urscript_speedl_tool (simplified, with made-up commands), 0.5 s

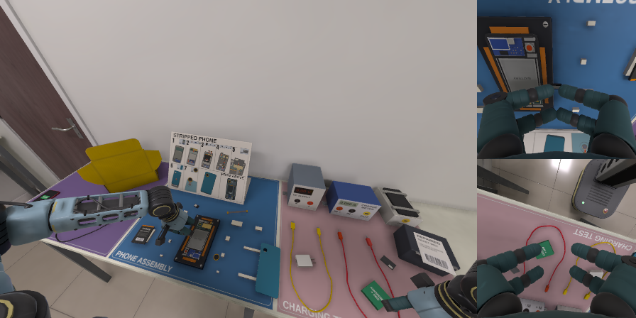R 390 515 69, 0 100 0, -100 0 -7, 35, tips 19 -26 110, 19 26 110, -19 26 111, -19 -26 110. L -218 592 329, 4 99 17, -97 0 24, 4, tips 19 10 109, 19 -11 109, -19 -7 109, -19 7 109. Base. Camera 646, 0 61 80, 100 0 0

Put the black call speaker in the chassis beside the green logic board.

right: speedl(in_tool([-0.001, -0.001, 0.001, 0.00, 0.00, 0.00]), a=5)
right: rq_move(174)
right: set_thumb([0.000, 0.000, 0.000])
right: set_index([0.000, 0.000, 0.000])
right: set_middle([0.000, 0.000, 0.000])
right: set_ring([0.000, 0.000, 0.000])
left: speedl(in_tool([-0.110, -0.088, 0.069, 0.00, 0.00, 0.00]), a=5)
left: rq_move(255)
left: set_thumb([0.000, 0.000, 0.000])
left: set_index([0.000, 0.000, 0.000])
left: set_middle([0.000, 0.002, -0.002])
left: set_ring([0.000, 0.000, 0.000])
set_base([0.000, 0.000, 0.000])
